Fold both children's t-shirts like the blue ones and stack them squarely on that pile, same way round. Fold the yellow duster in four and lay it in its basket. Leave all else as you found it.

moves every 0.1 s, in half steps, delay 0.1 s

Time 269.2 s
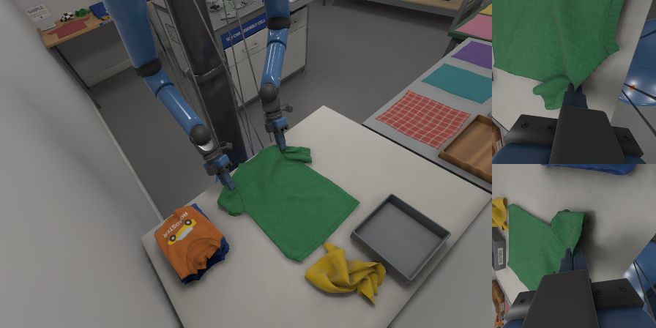C551 R451692371534579449418551524007e389601452 L504693415515587453449548571002e513608513

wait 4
R500500500500500500506 L500500500500500500510
hold
hold
hold
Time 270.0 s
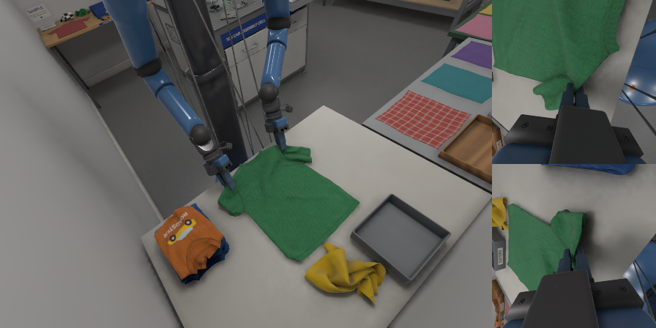C551 R451692371534579449417551524013e389601452 L504693415515587453449548571012e513608513

R500500500500500500512 L500500500500500500511
hold
hold
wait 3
R494488508 L495486509
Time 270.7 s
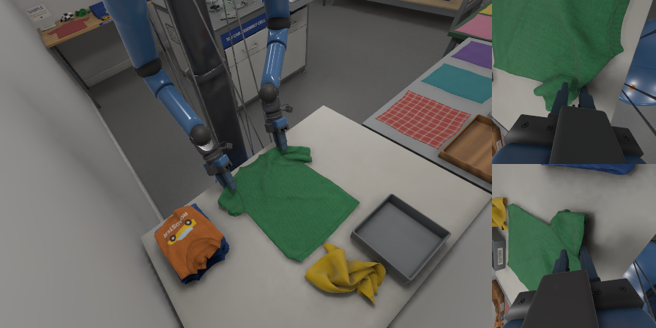C551 R451693371534579449417551524025e389601452 L504693415515587453449548571023e513608513

R486474518500500500503 L493470519499498502503
R484462521499498502500 L495460522501496503500
R489454517500496504500 L500452522501494503504
R498450504502488510500 L511446517503486506500
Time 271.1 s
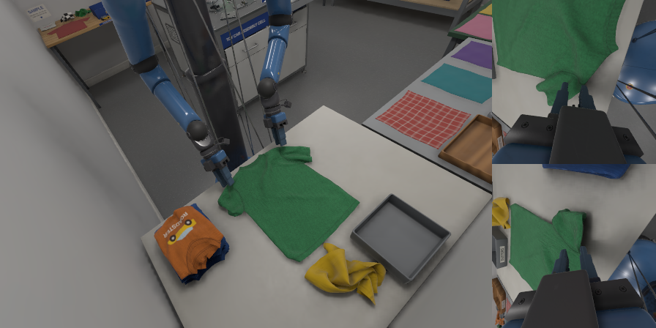C551 R449688374534579449417551523025e385597455 L503688418515587453448547571023e515606517

R507448490502482513504 L523446512505478512500
R512448481503478515500 L532448508505474512500
R517448475503478515500 L538448509505474512500
R519450472503478515500 L542450511505474512500
